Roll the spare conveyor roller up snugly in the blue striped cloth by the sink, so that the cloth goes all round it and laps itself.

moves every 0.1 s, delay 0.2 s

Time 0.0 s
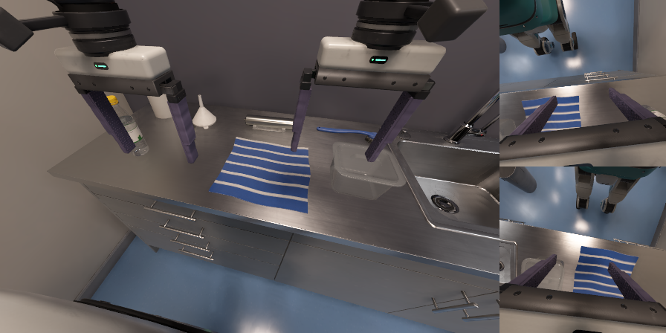C545 R539554315500600500402500521128e597500269 L455556315500600500402500520128e394484272

hold
B505500497
B519500488
B534499478
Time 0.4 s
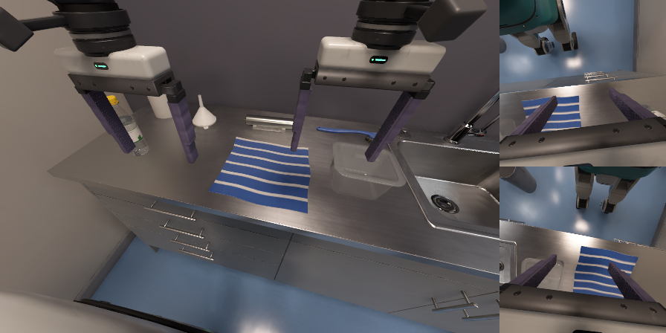C545 R539554315500600500402500521128e597500269 L455556315500600500402500520128e394484272

B544499472
B544499472
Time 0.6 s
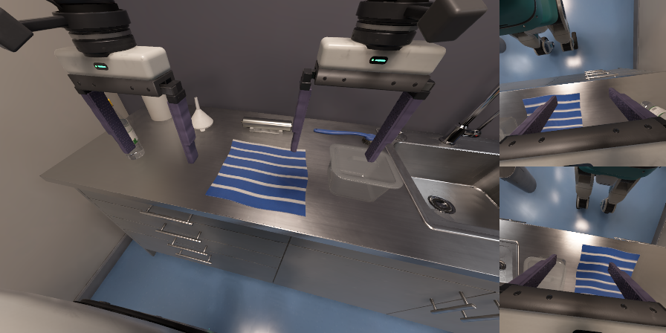C544 R539554315500600501402500521128e597500269 L455556316500600501402500520128e394485270

B535499478
B519500488
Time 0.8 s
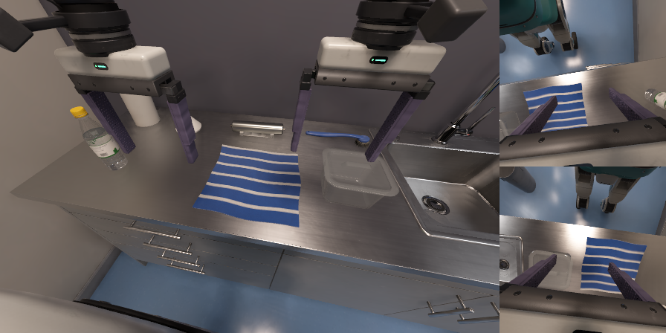C545 R539555315500600500402500521128e596500267 L455556315500600500402500520128e393484268

hold
hold
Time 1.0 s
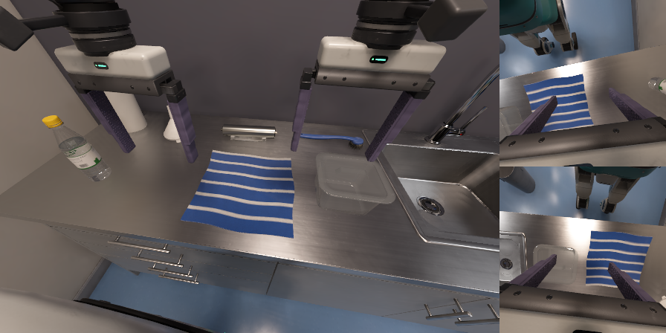C545 R539555314500600500402500521128e596500268 L455556315500600500402500520128e393484270

hold
hold
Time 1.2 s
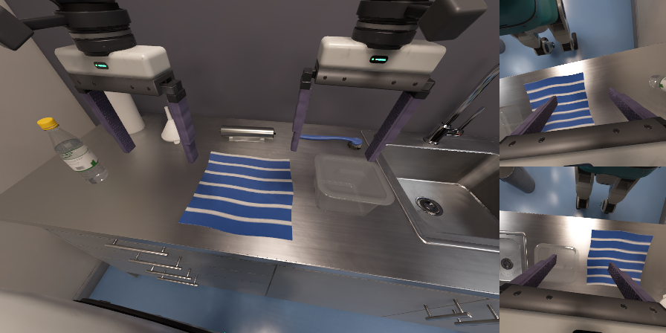C545 R539554315500600500402500521128e597500269 L455556315500600500402500520128e394484272

hold
hold
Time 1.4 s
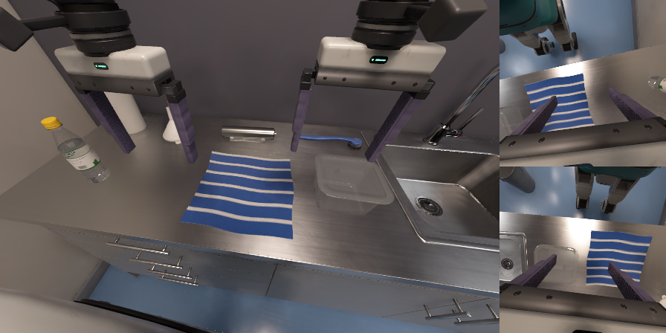C545 R539554315500600500402500521128e597500269 L455556315500600500402500520128e394484272

hold
hold
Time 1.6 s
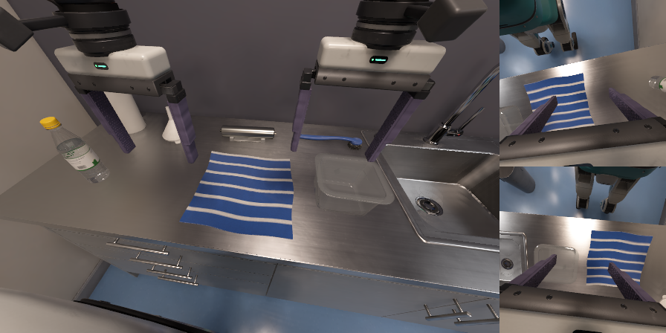C545 R539554315500600500402500521128e597500269 L455556315500600500402500520128e394484272

L498500502500499500500
L496499503501496499500
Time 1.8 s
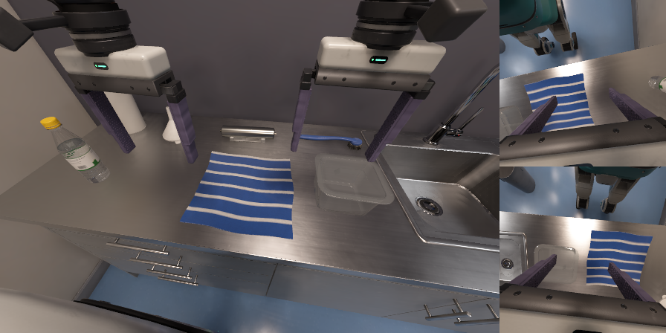C545 R539554315500600500402500521128e597500269 L455556315500600500402500520128e394484272

L493497505502494498500
L490496506502492497500e491503491
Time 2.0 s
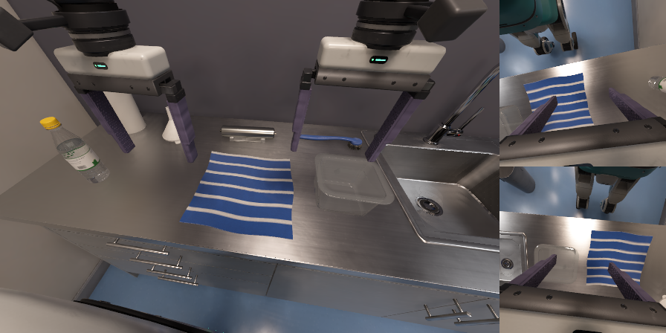C545 R539554315500600500402500521128e597500269 L455556316500600500402500519128e394484272

L487496508502490496500e489503489
L484496510502488495500e487505487
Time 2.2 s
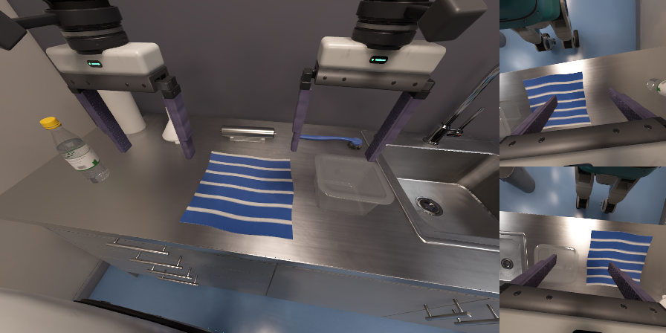C545 R539554315500600500402500521128e597500269 L454556317502600502401501515128e392485271

L482496511503486495500e485507486
L480496511503484494500e484510485
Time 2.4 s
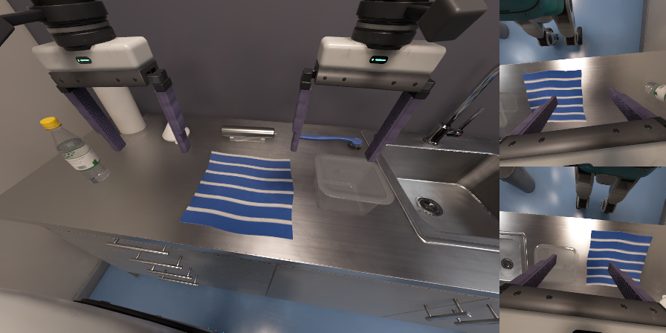C545 R539554315500600500402500521128e597500269 L450555319505600504400505505128e390486268

L478496511502483492500e482512483
L477497512502482491500e481514483
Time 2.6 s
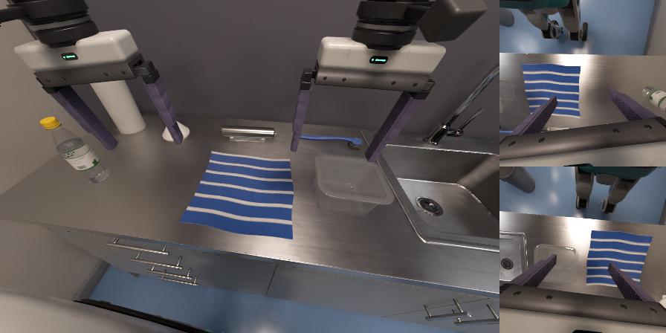C545 R539554315500600500402500521128e597500269 L446554321509599507401510494128e387488265

L476499512502480490500e481517483
L476501512501480489500e480521483
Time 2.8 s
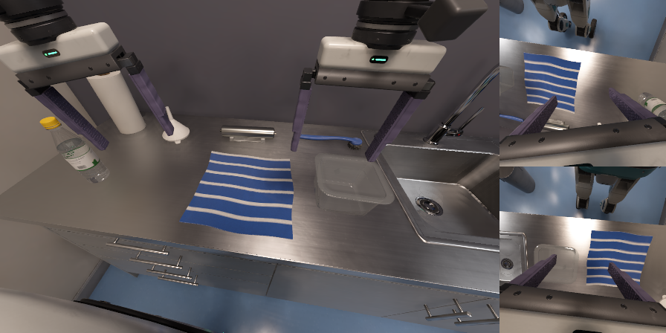C545 R539554315500600500402500521128e597500269 L441553324515598510403517481128e382490261

L477503511500480488500e481524485
L479507511499480486500e482527487
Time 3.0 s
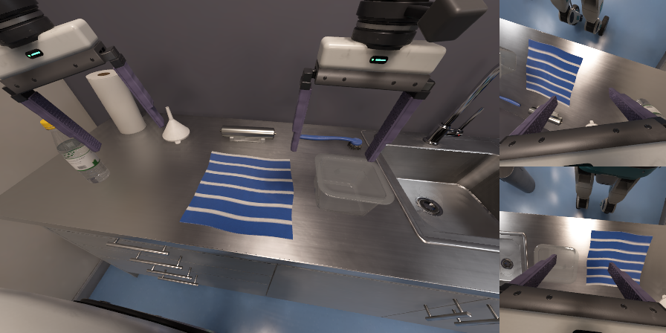C545 R539554315500600500402500521128e597500269 L437553326520597513407523470128e378494258

L483510512498480485500
L487513512497480485500
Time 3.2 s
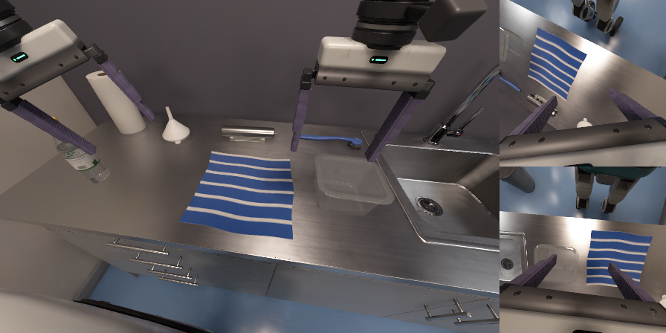C545 R539554315500600500402500521128e597500269 L430554329529594518418534453128e374500254

L493515512496482484500
L499518513495484484500e489536499
